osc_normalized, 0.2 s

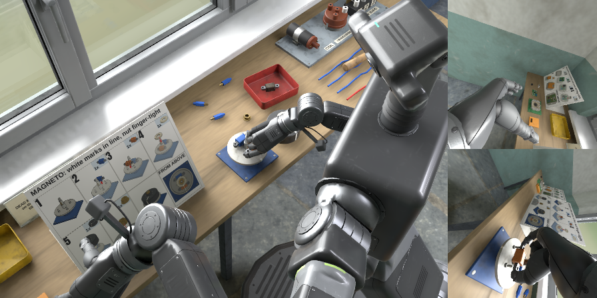R 335 -156 83, 53 -18 -83, 32 95 0, 39, tips 14 9 124, 16 82 126, 6 45 63, -10 43 56, -22 42 51. L 375 479 462, 76 -1 -65, 11 -98 14, 96, tips 15 12 123, 21 -106 124, 4 -106 125, -13 -107 122, -28 -104 102. Base. Camera -7 601 1237, 30 -50 -81, -87 -49 -2

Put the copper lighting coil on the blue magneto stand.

[-0.003, 0.005, -0.014, 0.007, -0.044, -0.014, 0.49, 0.005, 0.006, -0.001, 0.000, 0.000, 0.000, 0.000, 0.000, 0.000, 0.000, 0.000, 0.000, 0.000, 0.000, 0.000, 0.000, 0.000, 0.000, 0.000, 0.000, 0.000, -1.00, 0.000, 0.000, 0.000, 0.000, 0.000, 0.000, 0.000, 0.000, 0.000, 0.000, 0.000, 0.000, 0.000, 0.000, 0.000, 0.000, 0.000, 0.000]
